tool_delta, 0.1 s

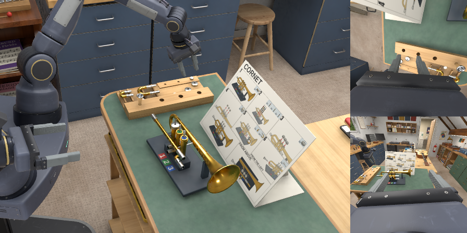R -197 731 736, 90 15 42, 44 -13 -89, 110. L 120 947 1360, 30 95 8, -86 30 -42, 42. Base. Camera 1130, 5 65 75, 100 -7 0

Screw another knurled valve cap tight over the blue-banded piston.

R500500500 L452482539485493480500 B500500500
